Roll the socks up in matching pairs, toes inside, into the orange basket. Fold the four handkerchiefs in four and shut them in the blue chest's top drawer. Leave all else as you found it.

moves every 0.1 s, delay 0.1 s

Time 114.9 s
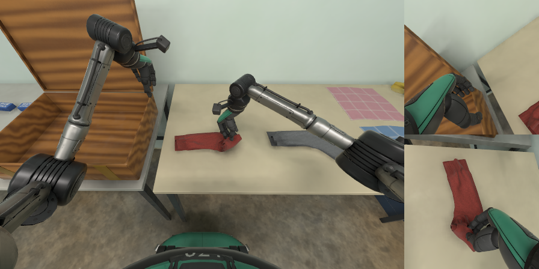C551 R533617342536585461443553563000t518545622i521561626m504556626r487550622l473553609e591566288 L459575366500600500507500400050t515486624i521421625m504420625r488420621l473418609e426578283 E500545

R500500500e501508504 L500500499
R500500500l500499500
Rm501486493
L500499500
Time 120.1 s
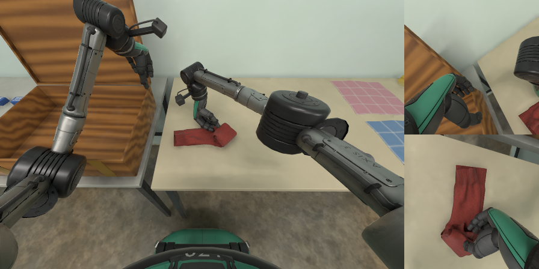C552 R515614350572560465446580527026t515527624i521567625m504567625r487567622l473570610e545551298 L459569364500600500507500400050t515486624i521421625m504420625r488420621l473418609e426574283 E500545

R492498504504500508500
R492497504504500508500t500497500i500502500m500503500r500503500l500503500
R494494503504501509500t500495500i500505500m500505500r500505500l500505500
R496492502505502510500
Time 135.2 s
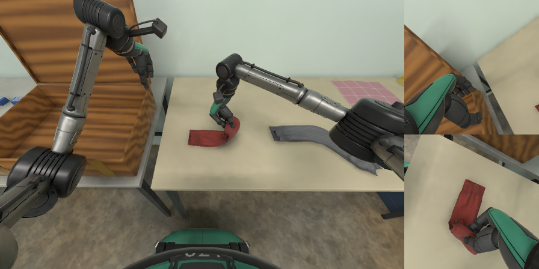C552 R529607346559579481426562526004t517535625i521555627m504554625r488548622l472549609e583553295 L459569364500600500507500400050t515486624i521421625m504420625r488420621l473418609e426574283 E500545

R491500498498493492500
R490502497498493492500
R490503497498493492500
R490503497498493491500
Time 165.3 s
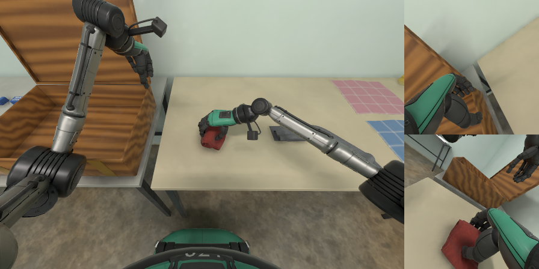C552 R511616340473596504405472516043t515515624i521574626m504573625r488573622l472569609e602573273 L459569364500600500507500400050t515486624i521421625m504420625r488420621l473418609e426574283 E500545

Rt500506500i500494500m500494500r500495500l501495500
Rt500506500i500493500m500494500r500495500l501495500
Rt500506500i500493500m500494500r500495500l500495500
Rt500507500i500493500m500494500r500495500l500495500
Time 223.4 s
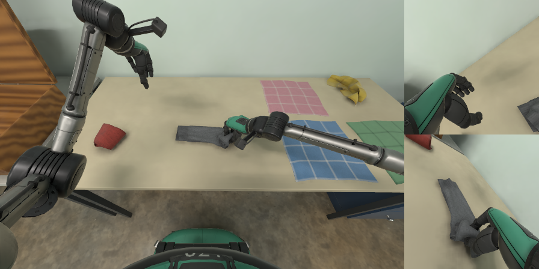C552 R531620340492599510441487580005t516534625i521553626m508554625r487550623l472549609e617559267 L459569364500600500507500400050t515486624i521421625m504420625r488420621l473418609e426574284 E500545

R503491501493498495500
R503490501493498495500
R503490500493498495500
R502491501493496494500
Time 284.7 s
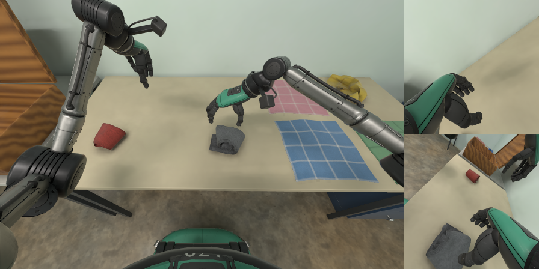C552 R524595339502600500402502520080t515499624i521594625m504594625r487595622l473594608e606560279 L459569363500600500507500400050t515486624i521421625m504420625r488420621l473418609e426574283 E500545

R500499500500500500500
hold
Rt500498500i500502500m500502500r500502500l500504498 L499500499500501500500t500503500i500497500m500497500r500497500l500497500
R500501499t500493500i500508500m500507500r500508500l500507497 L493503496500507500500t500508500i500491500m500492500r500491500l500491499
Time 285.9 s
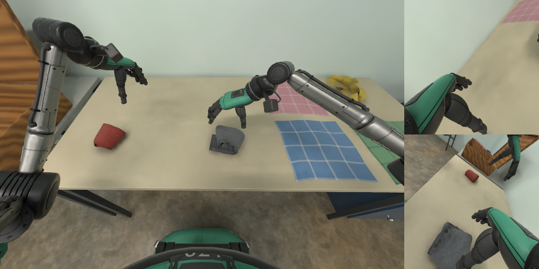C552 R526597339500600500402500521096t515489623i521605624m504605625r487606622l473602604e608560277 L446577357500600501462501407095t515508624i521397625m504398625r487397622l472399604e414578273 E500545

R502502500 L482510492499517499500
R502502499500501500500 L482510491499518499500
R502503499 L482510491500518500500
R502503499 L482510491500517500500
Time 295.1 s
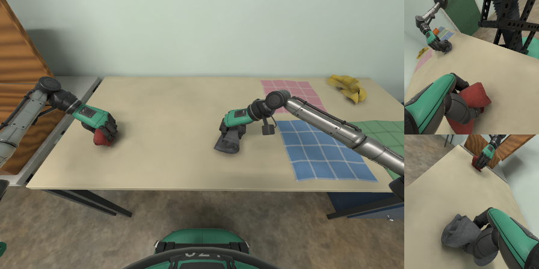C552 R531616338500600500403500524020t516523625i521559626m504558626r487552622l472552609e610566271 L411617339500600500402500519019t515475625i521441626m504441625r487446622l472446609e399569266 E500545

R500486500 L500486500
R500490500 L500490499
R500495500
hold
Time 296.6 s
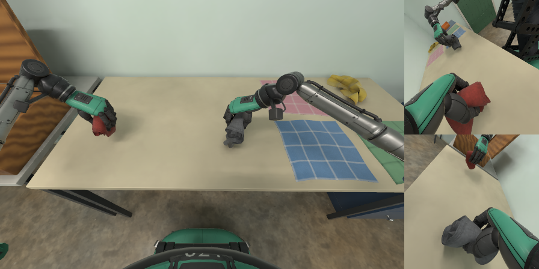C552 R534601340500600500406500535020t515525626i521561626m504560626r487556622l472557609e613561271 L417602340499600501400499503016t515473625i521442626m504442626r487446622l472446609e396568264 E500545

R511484507500508500500t500510498r500505500 L526482507500488499500t501494499
R512491508500507500500t501510498i500497499r500503500 L533490509500490500500
R513494510500507500500m500498499 L538494510500490500500t501494499i500504499m500501500e507504506
R513495511500507500500t502509498i500495499m500497499r500499500 L538495510500490500500
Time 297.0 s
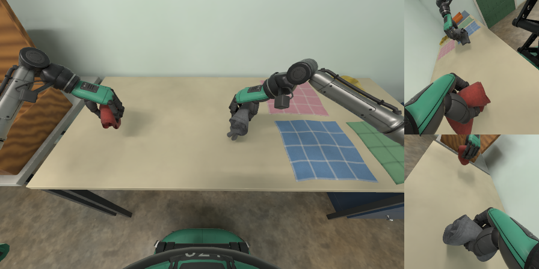C552 R539594343500600500411500546018t514530625i521563626m504563626r488563622l472563609e615557271 L428594343500600500401500486016t515474625i521442626m504442625r487447622l472447609e398569264 E500545

R513495510500507500500t502509498m500496499r500498500 L538495510501490500500
R513494510500507500500t502510498 L537495510501490500500t501494499
R513494510501507500500i500494498m500495499r500498500 L537494509501490500500
R513495510501507500500t502511497m500495498 L537494510500490500500t501495499
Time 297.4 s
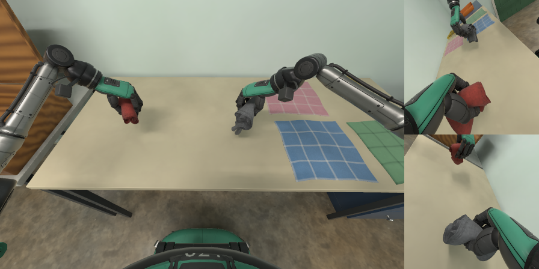C552 R544592347500600500416500555017t514531625i521563626m504563626r488562622l472563609e616556270 L444592347499600500404500471016t514474625i522442626m504442626r487447622l472447609e402571268 E500545

R514495510500507500500i500493498 L538495510500490500500
R514494510500507500500i499493498 L538495510501490499500
R513495509500507500500t503511497m500495498 L538495509501490499500i499503499
R513495509500507500500t503512497i499493498 L538494509501491500500
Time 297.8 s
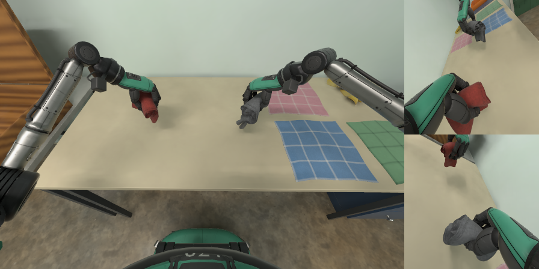C552 R550590352500600500422500563016t514531625i522562626m504562626r488561622l472563609e617555270 L460590352500600500410500457017t514474625i522442626m504442625r487447622l472447609e408572273 E500545

R513494510500507500500t504512497 L537494510500490500500
R513494510500507499500t504513497i500492498m500495498r499499499 L537495510500490500500
R513495510500507500500m500494498 L537495510501490500500
R513495510500507500500r500499499 L538494510501490500500
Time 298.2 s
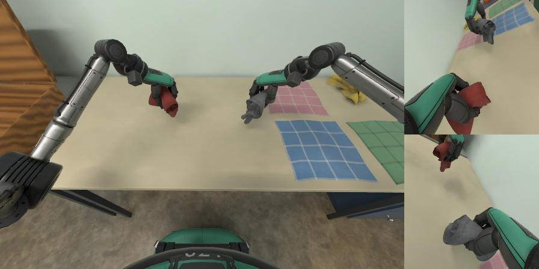C552 R555588356500600500429500571015t514531625i521562626m504561626r487561622l472563609e617553270 L476588356500600499417500445017t514474625i521442626m504442625r487448622l472447609e416573279 E500545

R513494510501507500500t504514496i499492497 L538494509501490500500
R513494510501507500500 L537494510501490500500
R513494510500507500500i499492497r500499500 L537495510501490500500
R512495509500507500500t505515495 L538495509500490500500
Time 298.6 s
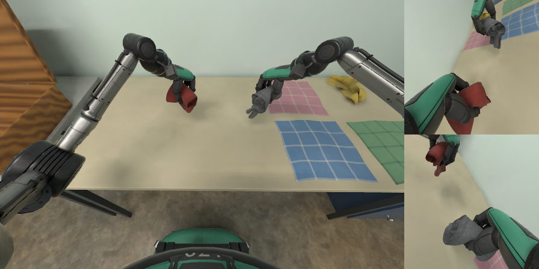C552 R561586360500600500437500577014t514531625i521561625m504561625r487561621l472563609e617553270 L491586361500600500425500433017t514474625i521442626m504442625r487448622l472447609e426572285 E500545

R512495509500507499500m500494497 L538494509500490500500
R513495510500507499500t505515495r500499500 L537494510501490500500
R513494510500507500500i499491498 L537494510501490500500
R512495509500506500500t505516496m501495498 L535495509501491500500
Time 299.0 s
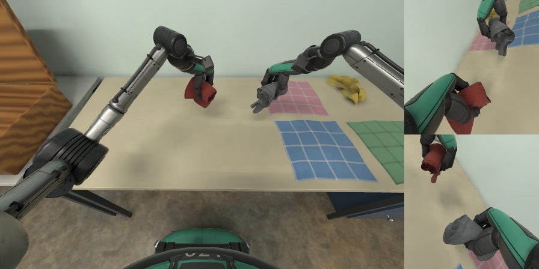C552 R565584364500600500444500583014t514532624i521561625m503560625r487560621l472563609e617552271 L506584364500600499435500424017t514474625i521442626m504442625r487448622l472447609e439569291 E500545

R508496505500504500500t505516495r501500501 L522496505501494500500
R503498502i499491497
Rt505517495 L499499500
hold
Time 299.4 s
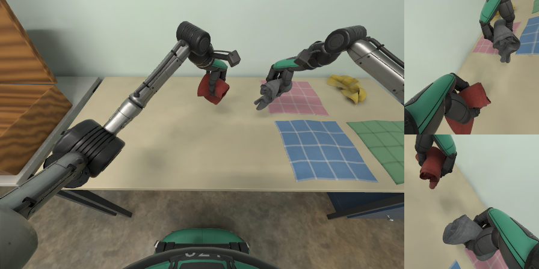C552 R569583367500600499450500586014t515532625i521561626m504561625r488561622l472563609e616551272 L517583367500600500443500418017t514474625i521442626m504442625r487448622l472447609e447567293 E500545

Ri500491497r500500499
Rt505517495m500494498
hold
hold
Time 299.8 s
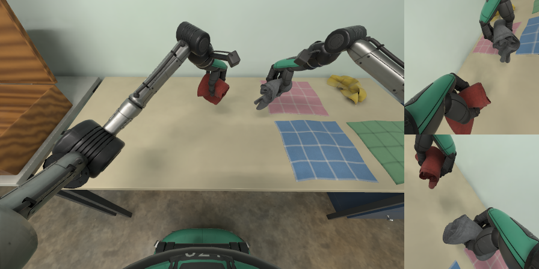C552 R569583367500600500450500586014t515532625i521561626m504561625r488561622l472563609e617551272 L517583367500600500443500418017t514474625i521442626m504442625r487448622l472447609e447567293 E500545

Rt505518495r499499500
Ri500490497
Ri500490496
hold
Rt505518494
hold
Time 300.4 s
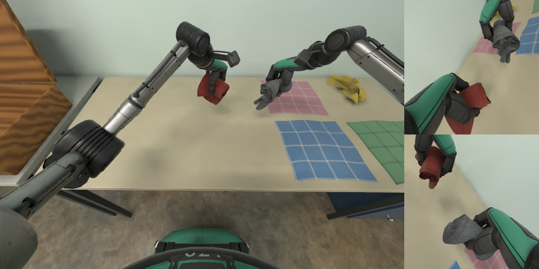C552 R569583367500600500450500586013t515533625i522561625m504561626r487561622l472563609e617551272 L517583367500600500443500418017t514474625i521442626m504442625r487448622l472447609e447567293 E500545

Rt505518494i499489496
hold
Rr501500499
hold
hold
Rt505518493i499488496m500493497r500499500
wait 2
Rm501493497e497508500
R499500499t505519494i498488496e492518501
Re488525502
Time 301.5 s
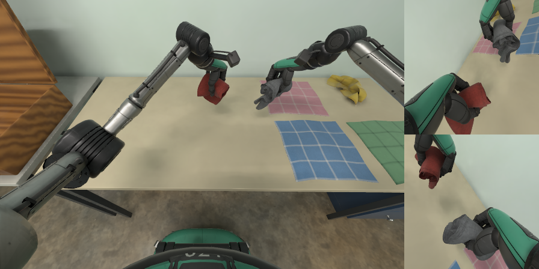C552 R569583367500600500450500586013t515533624i521561625m504561625r488561621l472563609e616552272 L517583367500600500443500418017t514474625i521442626m504442625r487448622l472447609e447567293 E500545

Re485526503
Re483526503
Re480525504 L500499500
R499500500i500487496e477525505
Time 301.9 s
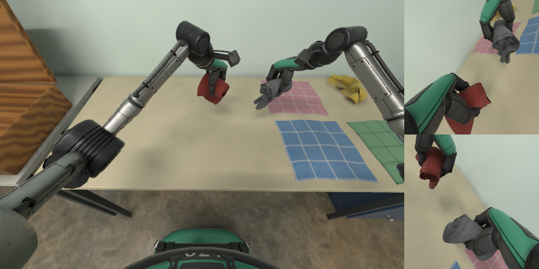C552 R569582367500600500450500587013t515533624i520561625m505560625r488561621l472563609e610563273 L517582367500600500443500418017t514474625i521442626m504442625r487448622l472447609e447567293 E500545

R499500500500500499500t505520493r500500501e475523505
Ri501487496m500493497e478518504
Rt505520494
hold
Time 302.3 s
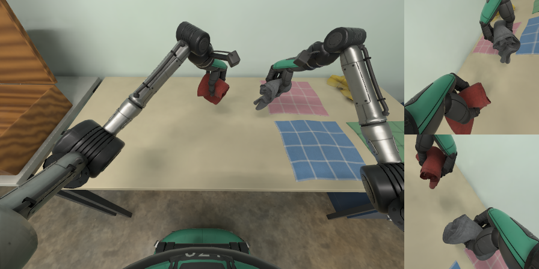C552 R569583367500600500450500587013t515533624i521560626m504560625r488561622l472563609e601572275 L517583368500600500443500418017t514474625i521442626m504442625r487448622l472447609e447567293 E500545

Rr500499499
Rm499493497
Rt505521493
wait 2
B500498500
Ri498487495m501493497 B500496500
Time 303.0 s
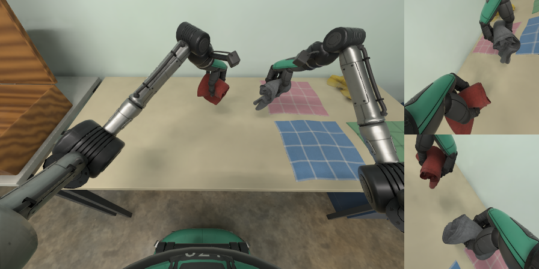C552 R569583367500600500450500587013t515533625i522561626m503560625r488561621l472563609e600573275 L517583367500600500443500418017t514474625i521442626m504442625r487448622l472447609e447567293 E500545

B499495500
B499494500
Rt504521493 B499493500
Rm501493498 B500492500
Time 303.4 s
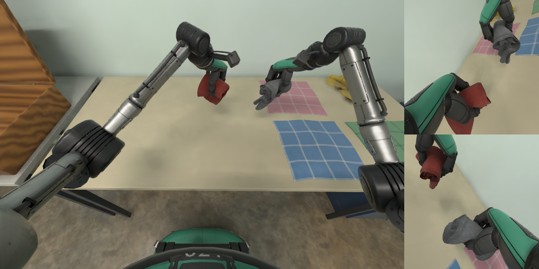C552 R569583367500600500450500587013t515533625i521561626m503560625r488561621l472563609e600573275 L517583367500600500443500418017t514474625i521442626m504442625r487448622l472447609e447567293 E500545

Rr499500500 B499491500
R500500500t505521493 B499489500
Rm501493497 B499489500
B499489500
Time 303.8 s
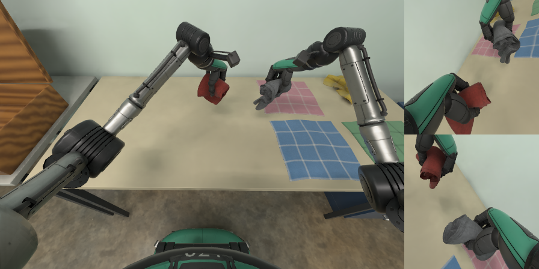C552 R570583367501600500450500587013t515533625i521561626m504560626r487561622l472563609e600573275 L517583367500600500443500418017t514474625i521442626m504442625r487448622l472447609e447567293 E500545

Rr501500500 B499490500
B499490500
B499491500
B499491500
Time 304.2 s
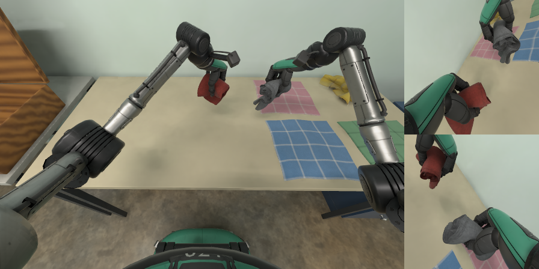C552 R569583367500600500450500587013t515533625i521560625m505560626r487561622l472563609e600573275 L517583367500600500443500418017t514474625i521442626m504442625r487448622l472447609e447567293 E500545

B500492500
Ri500487495 B500493500
B500494500
Rm499493496 B499496500
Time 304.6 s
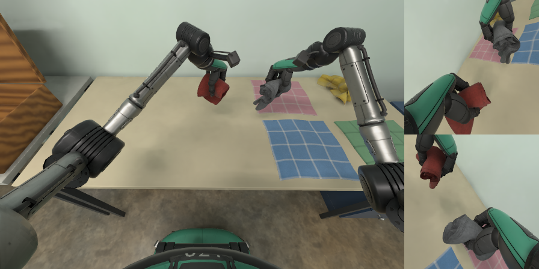C552 R569583367500600500450500587013t515533625i521560625m505560626r488561622l472563609e600573275 L517583368500600500443500418017t514474625i521442626m504442625r487448622l472447609e447567293 E500545

B499498500
hold
Rt504521493 B500499500
B500498500
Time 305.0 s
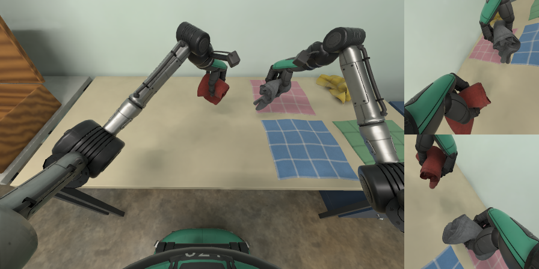C552 R569583367500600500450500587013t515533625i522560625m503560625r488561622l472563609e600573275 L517583368500600500443500418017t514474625i521442626m504442625r487448622l472447609e447567293 E500545

B500496501
Rm501493497 B500495500
B500494500
B499493500
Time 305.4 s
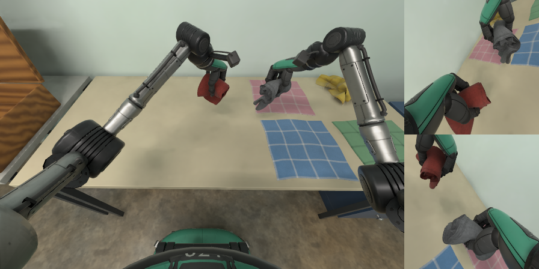C552 R569583367501600500450500587013t515533625i522560625m503560625r488561622l472563609e600573275 L517583367500600500443500418017t514474625i521442626m504442625r487448622l472447609e447567293 E500545

Ri498487495 B499491500
B499491500
B499490500
B499490500
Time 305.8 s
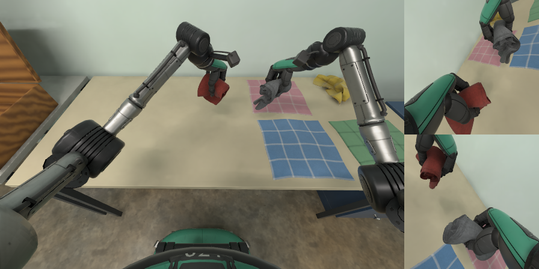C552 R569583367501600500450500587013t515533625i520560625m504560625r488561622l472563609e601573275 L517583368500600500443500418017t514474625i521442626m504442625r487448622l472447609e448567293 E500545

Rm501493498 B499489500
B499489500
Ri500486495 B499489500
Rm500493497 B499490500
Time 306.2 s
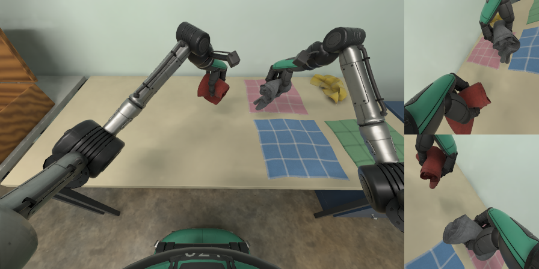C552 R569583367501600500450500587013t515533625i520560625m505561626r488561622l472563609e600573275 L517583367500600500443500418017t514474625i521442626m504442625r487448622l472447609e447567293 E500545

Rt504521492 B499491500
Ri500486495 B500491500
B500492500
Rm500493497 B499493501
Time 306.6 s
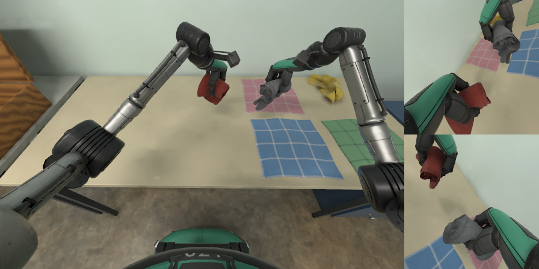C552 R569583367500600500450500587013t515533625i520560625m504560625r488561622l472563609e600573275 L517583368500600500443500418017t514474625i521442626m504442625r487448622l472447609e447567293 E500545

B499494500
Rr500499500 B500496500
B500497500
hold
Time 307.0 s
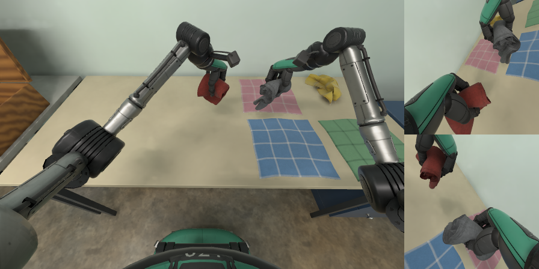C552 R569583367500600500450500587013t515533624i521560625m504560625r488561622l472563609e600573275 L517583368500600500443500418017t514474625i521442626m504442625r487448622l472447609e447567293 E500545

Rt505522493
B500499500
B500497500
B500495500
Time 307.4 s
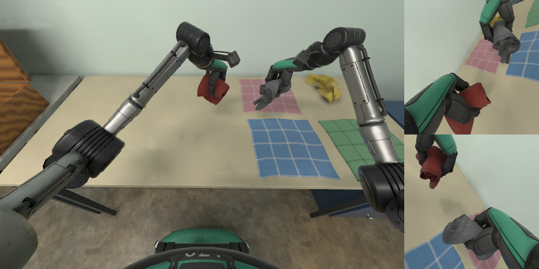C552 R569583367500600500450500587013t515533625i521560625m504560625r488561622l472563609e600573275 L517583367500600500443500418017t514474625i521442626m504442625r487448622l472447609e447567293 E500545

B499494500
B499493500
Rr500499499 B499492500
B499491500
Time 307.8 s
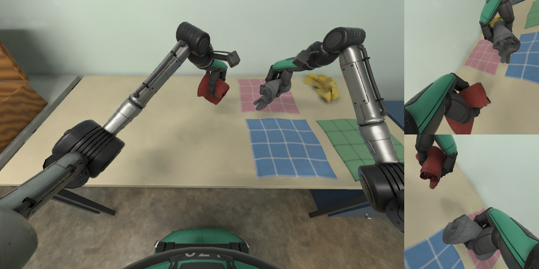C552 R569583367500600500450500587013t515533625i521560625m504560625r488561622l472563609e600573275 L517583367500600500443500418017t514474625i521442626m504442625r487448622l472447609e447567293 E500545

Rt504521493 B499491500
B499490500
B499489500
Rm500493497r499500500 B499489500
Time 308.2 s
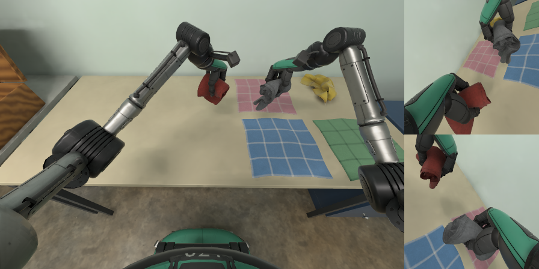C552 R569583367500600500450500587013t515533625i521560625m504560625r488560621l472563609e600573275 L517583367500600500443500418017t514474625i521442626m504442625r487448622l472447609e447567293 E500545

Rm500493497 B499490500
Rm500493496 B499490500
Rr501500500 B500490500
B500491500
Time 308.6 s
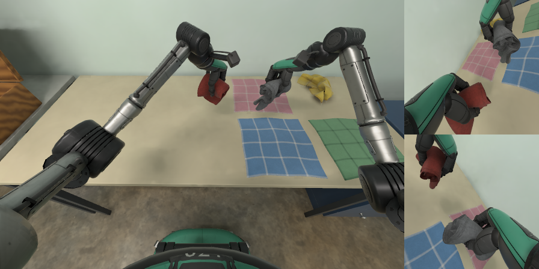C552 R569583367500600500450500587013t515533625i521560625m504560625r487561621l472563609e600573275 L517583367500600500443500418017t514474625i521442626m504442625r487448622l472447609e447567293 E500545

B499492500
Rm500493497 B499493500
B500494500
B500496500
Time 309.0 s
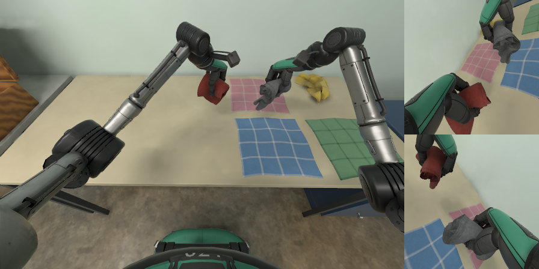C552 R569583367500600500450500587013t515533625i521560625m504561625r488561621l472563609e600573275 L517583367500600500443500418017t514474625i521442626m504442625r487448622l472447609e447567293 E500545

Rt504521492 B499497500
hold
Rr500500501
B500499500
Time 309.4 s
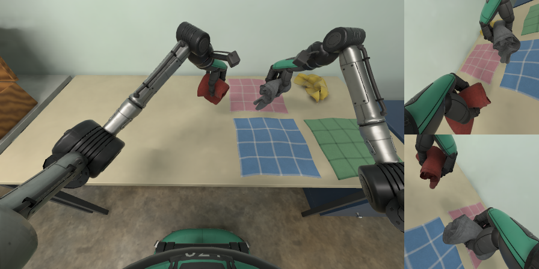C552 R569583367500600500450500587012t515533624i521560625m503561625r488561621l472563609e600573275 L517583367500600500443500418017t514474625i521442626m504442625r487448622l472447609e447567293 E500545

B500497500
B500495500
Rm501493498r500499499 B500493500
B499492500
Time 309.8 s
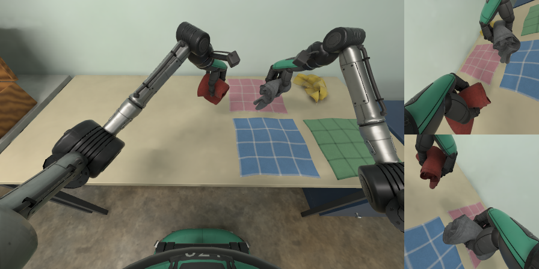C552 R569583367501600500450500587012t515533624i521560625m503561625r488561622l472563609e600573275 L517583367500600500443500418017t514474625i521442626m504442625r487448622l472447609e447567293 E500545

Rt505521493 B499492501
B499491501
B499490500
B499490500
